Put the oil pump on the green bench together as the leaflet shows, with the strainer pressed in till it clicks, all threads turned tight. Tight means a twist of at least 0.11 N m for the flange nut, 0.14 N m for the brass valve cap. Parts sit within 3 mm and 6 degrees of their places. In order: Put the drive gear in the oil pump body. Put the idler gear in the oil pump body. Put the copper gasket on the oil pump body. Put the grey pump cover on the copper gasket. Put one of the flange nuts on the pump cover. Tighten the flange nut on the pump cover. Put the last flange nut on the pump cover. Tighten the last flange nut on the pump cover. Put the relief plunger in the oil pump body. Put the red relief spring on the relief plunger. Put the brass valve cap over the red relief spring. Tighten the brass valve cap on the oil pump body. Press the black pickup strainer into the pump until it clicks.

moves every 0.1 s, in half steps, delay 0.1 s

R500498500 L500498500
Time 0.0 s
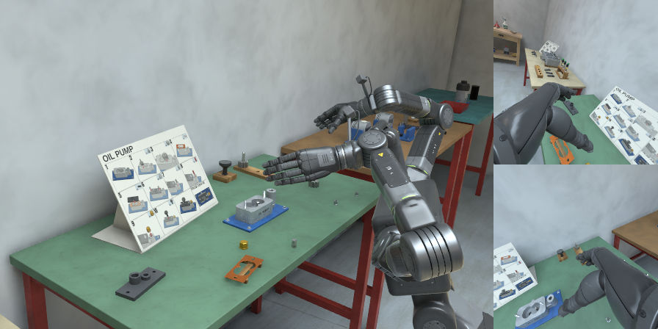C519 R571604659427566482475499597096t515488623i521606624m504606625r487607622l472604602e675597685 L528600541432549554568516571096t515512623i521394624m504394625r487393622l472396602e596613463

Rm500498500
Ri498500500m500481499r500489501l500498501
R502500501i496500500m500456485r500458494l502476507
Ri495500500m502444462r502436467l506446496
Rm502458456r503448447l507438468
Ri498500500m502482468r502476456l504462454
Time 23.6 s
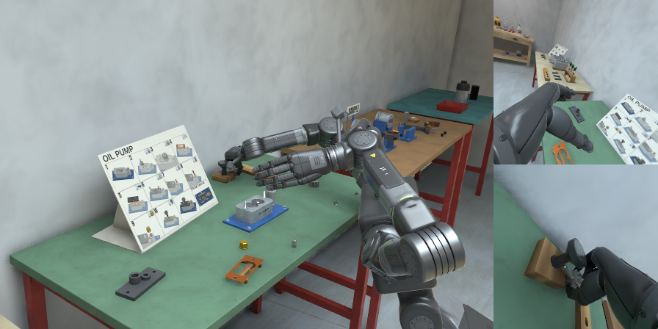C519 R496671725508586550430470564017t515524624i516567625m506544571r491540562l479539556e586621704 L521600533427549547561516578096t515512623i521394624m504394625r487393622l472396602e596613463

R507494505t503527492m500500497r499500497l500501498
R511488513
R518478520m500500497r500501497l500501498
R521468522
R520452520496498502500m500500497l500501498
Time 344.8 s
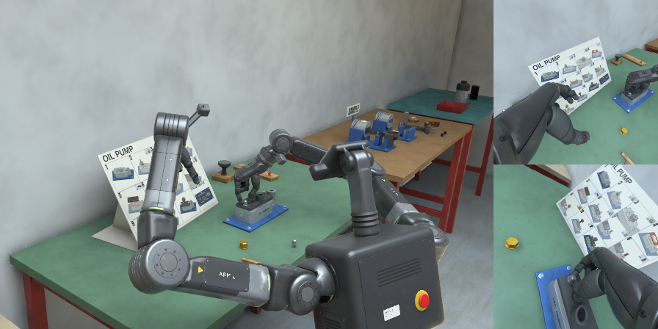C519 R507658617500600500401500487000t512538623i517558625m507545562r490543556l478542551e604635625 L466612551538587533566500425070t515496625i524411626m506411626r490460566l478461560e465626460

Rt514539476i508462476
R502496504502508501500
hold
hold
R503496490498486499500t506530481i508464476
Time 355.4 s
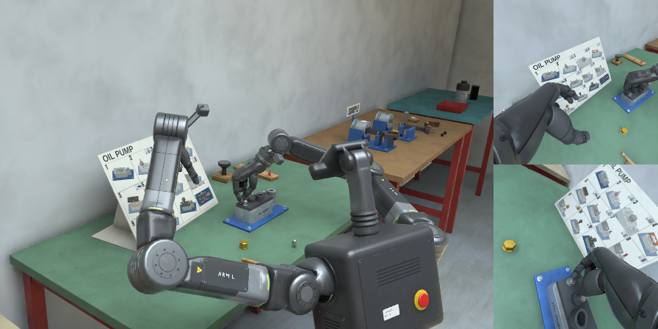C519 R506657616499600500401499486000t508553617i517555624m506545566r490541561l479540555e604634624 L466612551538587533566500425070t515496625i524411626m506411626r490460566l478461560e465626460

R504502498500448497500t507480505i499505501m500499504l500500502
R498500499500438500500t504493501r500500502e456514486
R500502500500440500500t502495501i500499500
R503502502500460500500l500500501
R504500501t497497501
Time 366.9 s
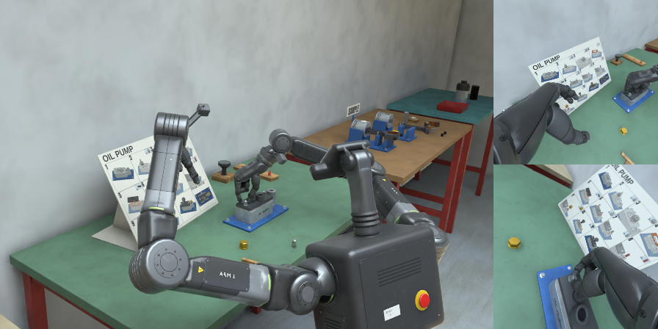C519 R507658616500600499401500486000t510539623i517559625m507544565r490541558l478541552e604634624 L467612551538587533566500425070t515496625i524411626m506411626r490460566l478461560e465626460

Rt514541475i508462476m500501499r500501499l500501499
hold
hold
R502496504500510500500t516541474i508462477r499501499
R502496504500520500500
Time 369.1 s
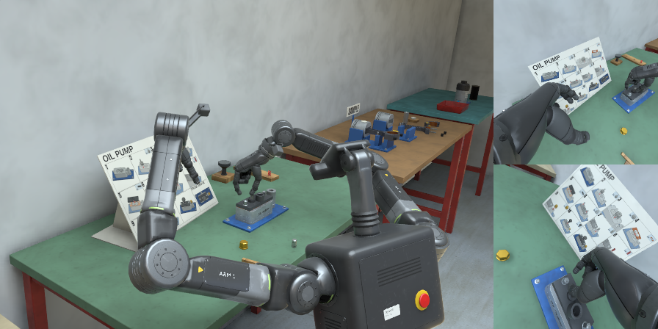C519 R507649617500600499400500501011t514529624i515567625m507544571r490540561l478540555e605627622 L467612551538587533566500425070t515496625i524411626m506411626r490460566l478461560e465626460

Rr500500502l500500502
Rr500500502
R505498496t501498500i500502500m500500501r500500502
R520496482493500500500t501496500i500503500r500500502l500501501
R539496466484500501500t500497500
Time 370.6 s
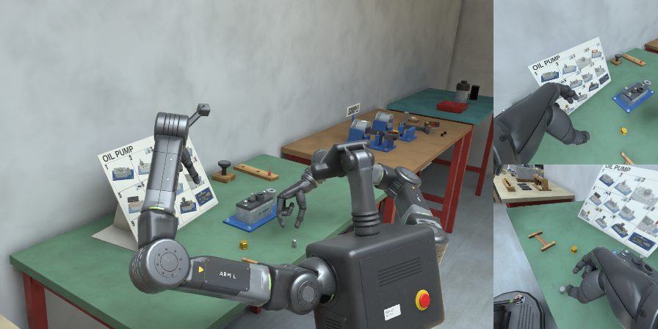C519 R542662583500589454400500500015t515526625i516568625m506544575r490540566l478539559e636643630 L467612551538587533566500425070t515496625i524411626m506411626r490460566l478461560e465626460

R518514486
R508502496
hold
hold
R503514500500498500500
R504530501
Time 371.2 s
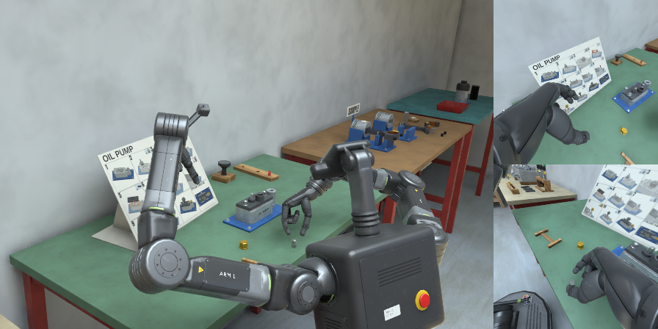C519 R544664580500587450400500501015t515526625i516568625m506544575r490540566l478539559e640646630 L466612551538587533566500425070t515496625i524411626m506411626r490460566l478461560e465626460

R503536502
R502528501499500502500
R503516500
hold
hold
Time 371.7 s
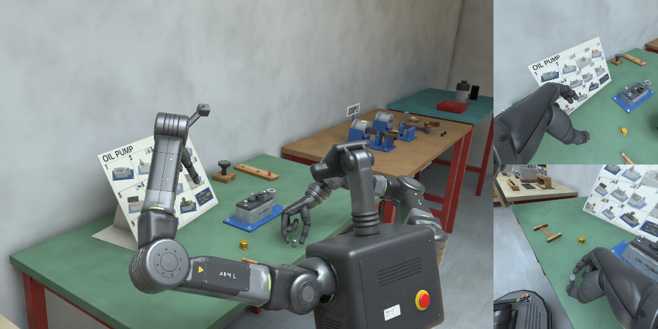C519 R545672580500586450400500500015t515526625i516568625m506544575r490540566l478539559e641650631 L467612551538587533566500425070t515496625i524411626m506411626r490460566l478461560e465626460

hold
Rt500507500i499496500
R501498498500498500500
Ri500495500
R503498500500500500500t500505500i501495500
Rt500505500i501495500
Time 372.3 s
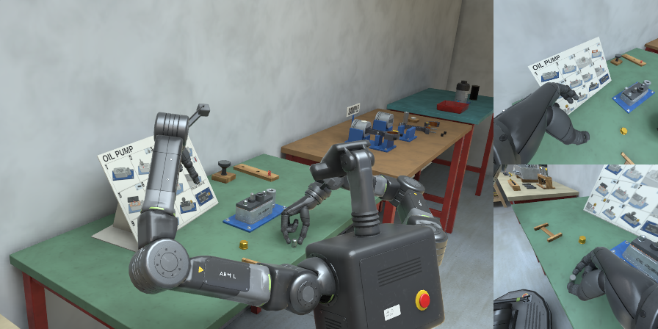C519 R544672580500587450400500499007t515532625i515564625m506544574r490540566l478539559e640650631 L467612551538587533566500425070t515496625i524411626m506411626r490460566l478461560e465626460

Rt500505500i500495500
Rt500501499i500499499
Rt501505498i501494498m500500499r500500499
Rt501510497i502490497m500500497r500500497l501500498
Rt501512496i502489496
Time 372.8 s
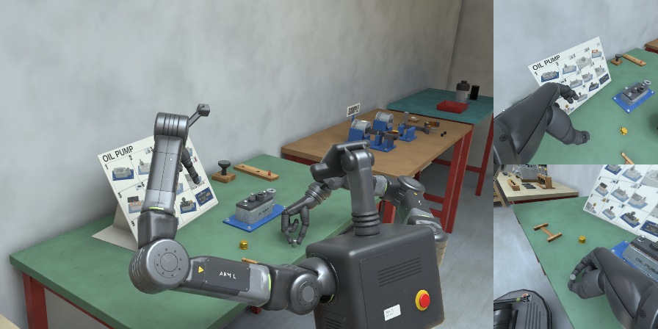C519 R545672580500587450400500499003t515534625i516560625m506544574r490540566l478539559e641650631 L467612551538587533566500425070t515496625i524411626m506411626r490460566l478461560e465626460

Rm500500497r500500497l501501497
Rt501512496i501489496m500500497r500500497
R502494501i501489497m500500497l501500498
R501476506500502500500m500500497r500500497l500500498
R498456516500506500500
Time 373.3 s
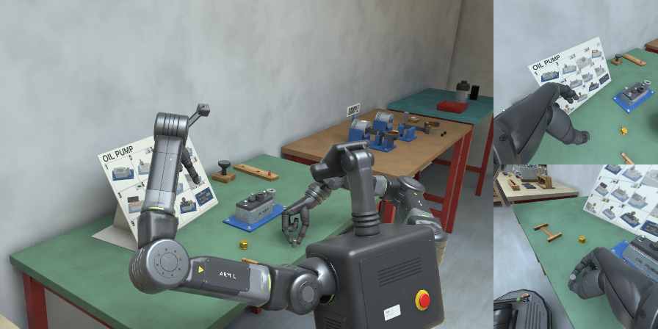C519 R545672581500587450400500499001t515536624i516560625m506544570r490540561l479540556e641650631 L467612551538587533566500425070t515496625i524411626m506411626r490460566l478461560e465626460

R494444547500514500500m500500497r500501497l500500498
R487442577500522500500e512474497
R484446594500528500500m500500497r500501498l500501498e511472495
R484452599502530501500e505478496
R482462600502530501500m500500497r500501498l500501498e500484497
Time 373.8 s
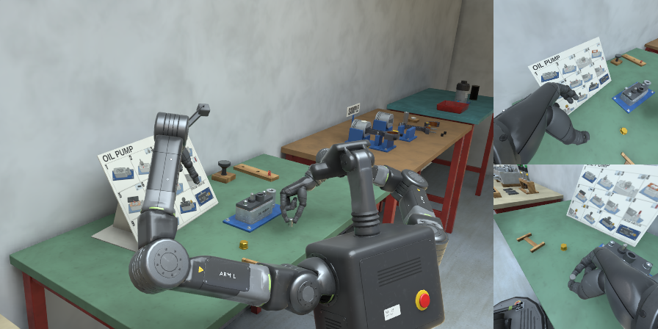C519 R541659595493586450401500514001t515536624i516560625m506544566r490541558l479540553e642644630 L467612551538587533566500425070t515496625i524411626m506411626r490460566l478461560e465626460

R481468602500530500500e494484498
R480470604500530500500
R483474603502530501500m500501499r499501499l500501500
R482478605502530501500
R482486600500528500500
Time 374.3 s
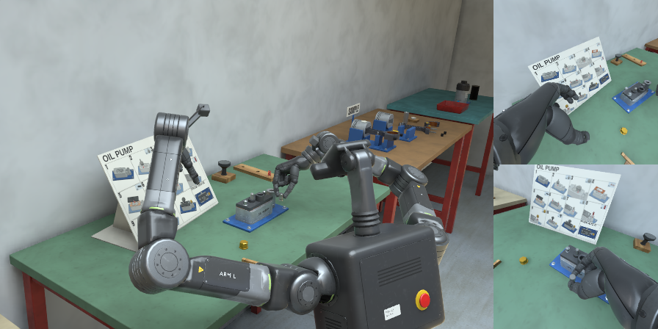C519 R536651622480586454408500540001t515536624i516560625m506544563r490542556l478541551e640640630 L466612551538587533566500425070t515496625i524411626m506411626r490460566l478461560e465626460

R483496596500524500500e474494501
R486506586502520501500e477494501
R489512563502514501500
R492510539502510501500
R497508518
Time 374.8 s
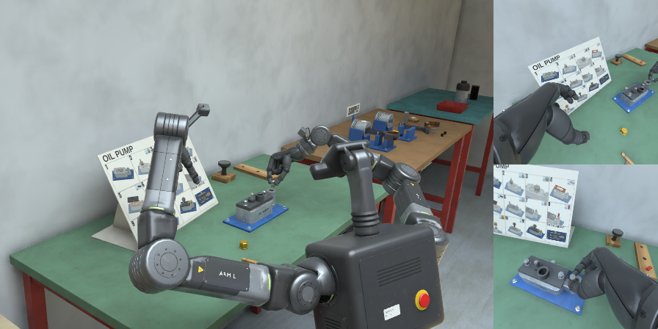C519 R531651646472586458418500557002t515536624i516560625m506545563r490543556l478542551e635639630 L466612551538587533566500425070t515496625i524411626m506411626r490460566l478461560e465626460

hold
hold
hold
R504506498502500501500
R505514496502500504500
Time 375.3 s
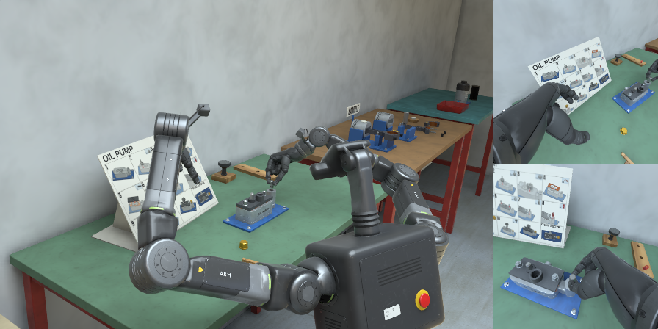C519 R530652648470587460419500559002t515536624i516560625m506545563r490543556l478542551e634640630 L467612551538587533566500425070t515496625i524411626m506411626r490460566l478461560e465626460

R505522496
R504520498
R503512500
R503504500
hold
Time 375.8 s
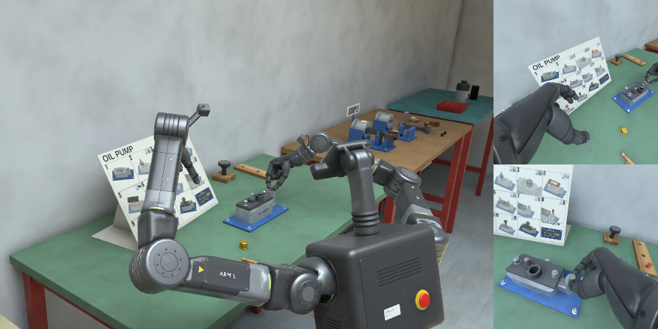C519 R530656648469586460419498559001t515536624i516560626m506545563r490543556l478542551e636643630 L467612551538587533566500425070t515496625i524411626m506411626r490460566l478461560e465626460

hold
Rt500505498i501494498
R503502500500498500500t499500500i500499500
Rt500499500i500501500
R501498498500500500500t500498500i500501500
R501482498t500497500i500502499
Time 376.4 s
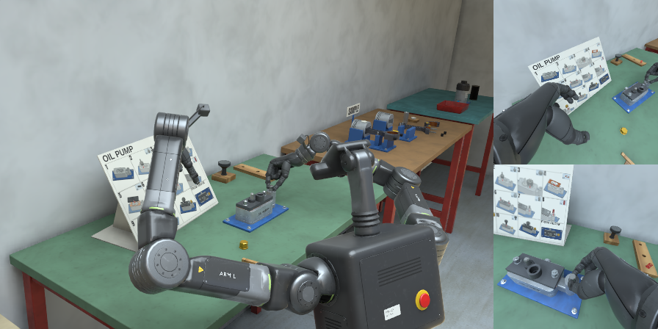C519 R530656648469586460419498558003t516536624i515561626m506545563r490543556l478542551e636643630 L466612551538587533566500425070t515496625i524411626m506411626r490460566l478461560e465626460

R502462497t500496500i500502499
R504448498t499494500i499504500m500499504r500500503l501498502
R504450498r500499503l500499503
R501470498i500502500m500499508r500498507l501498505
R503488500t500499500m500500505r500499504l500499503
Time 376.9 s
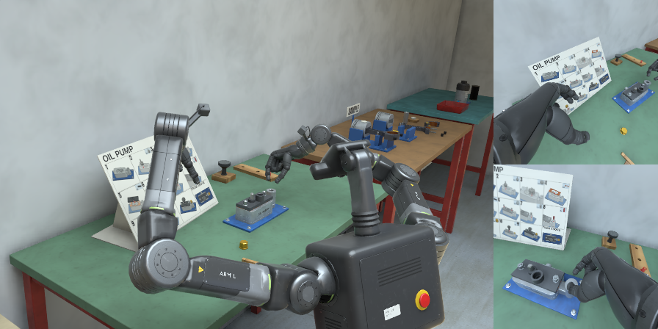C519 R530648648469586460419498559011t515529624i515566626m507544565r490542558l478541553e634639630 L467612551538587533566500425070t515496625i524411626m506411626r490460566l478461560e465626460

R503498500m500500503
Rm500500502r500500502l500500502
Rm500500502 B500499501
Rr500500502 B501495509
Rm500500502r500500502l501500502 B502488523
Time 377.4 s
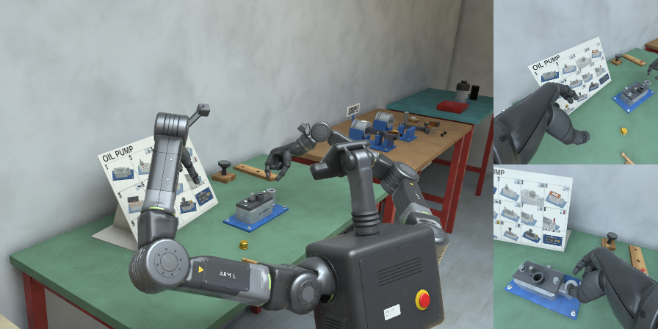C519 R530647648469586460419498558012t515528624i515566625m507544571r490541563l478540557e633639630 L467612551538587533566500425070t515496625i524411626m506411626r490460566l478461560e465626460

Rm500500502r500500502 B504479540
B506472554
Rm500500502l500499501 B507466564
B508464569
B508464569
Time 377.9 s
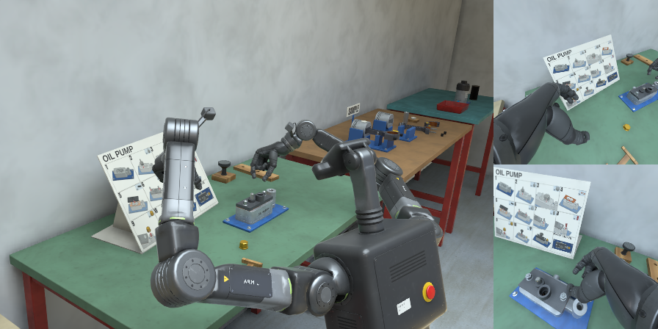C519 R516647644476586456411498545012t515528624i515566625m507544574r490541565l479539559e621639642 L468612539532587538577500436070t515496625i524411626m506411626r490460566l478461560e481626449

B508466565
B506470556
B505477544
B503485528
B501494511
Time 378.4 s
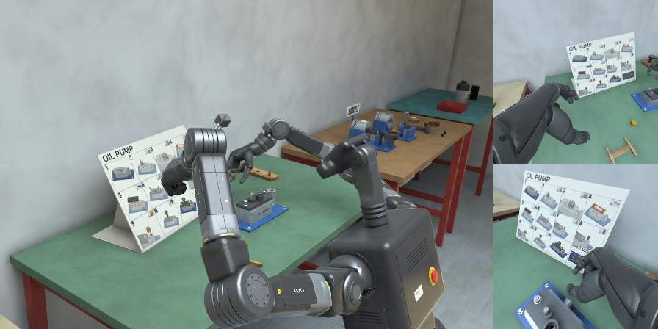C519 R498647636486586451403498525012t515528624i515566625m507543575r490541566l478539560e600639656 L474612522523587544589500454070t515496625i524411626m506411626r490460566l478461560e506626437

hold
hold
hold
hold
R504498505500502500500t500498500i499501500
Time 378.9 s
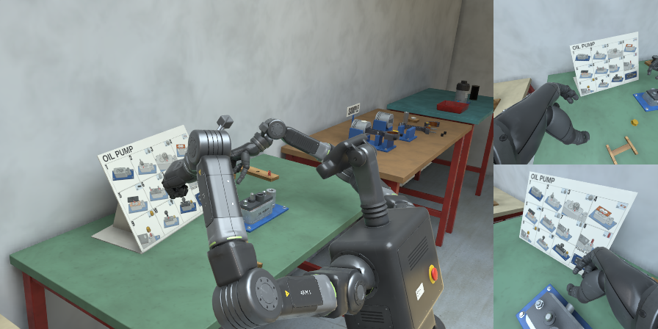C519 R496647634487586451403498523012t515528624i515566625m507543575r490541566l478539560e598638657 L474612520522587545590500456070t515496625i524411626m506411626r490460566l478461560e508626436

R512496521500508500500t500497500i499502500
R523494541500516500500i500502500
R534492566500528500500
R540494585500536500500
R544496593500538500500e555496512
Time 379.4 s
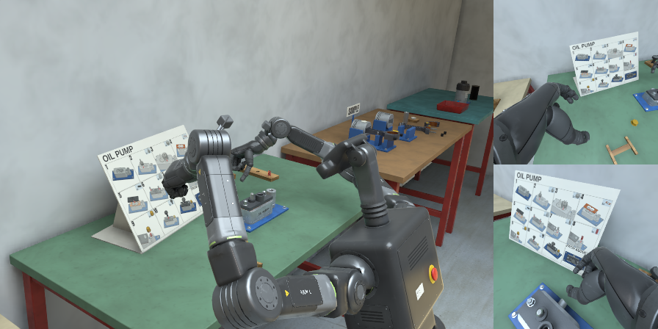C519 R500646642482586453406498534015t515525624i515568625m507544575r490541566l478539560e603638659 L474612520522587545590500456070t515496625i524411626m506411626r490460566l478461560e508626436

R546500594500538500500
R546502594500538500500
R544508593500538500500
R541512593501538498500
R543514595500540497500e535500503
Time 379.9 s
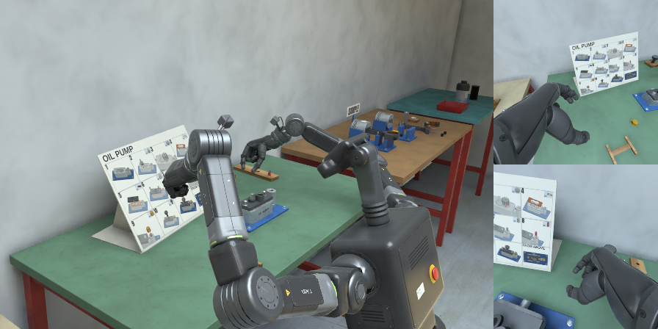C519 R510647667466586462423498564016t515525624i515568625m507544575r490541566l478539560e617639662 L475612520522587545590500456070t515496625i524411626m506411626r490460566l478461560e508626436

R544516593498540499500
R546516594500538500500
R545522596500538500500
R544526597500538500500
R542530596501536498500e512504501
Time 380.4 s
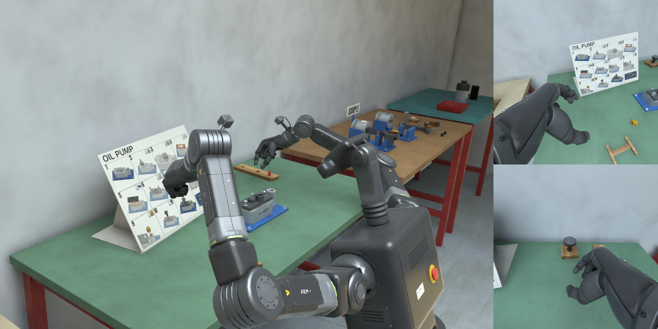C519 R521652693456586475450500586016t515525624i515568625m507544575r490541566l478539560e625641663 L475612521522587545590500456070t515496625i524411626m506411626r490460566l478461560e508626436

R543530592501534498500
R540530585500530500500
R536532577500526500500
R527526561500520500500
R521518542502514501500
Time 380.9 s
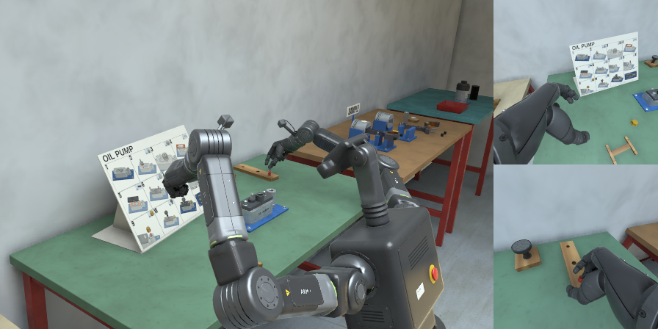C519 R531660717451586488476500597016t515525624i515568625m507544575r490541566l478539560e628643663 L475612521522587545590500456070t515496625i524411626m506411626r490460566l478461560e508626436

R510506520502508501500
hold
R501496498
R501498498
hold
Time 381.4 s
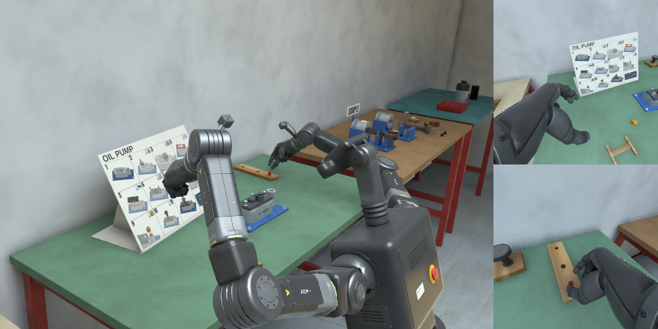C519 R533663723450586491483500599016t515525624i515568625m507544575r490541566l478539560e628644663 L475612521522587545590500456070t515496625i524411626m506411626r490460566l478461560e508626436

hold
hold
R500498497
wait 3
R500512497501500498500
R500526497
R501532498
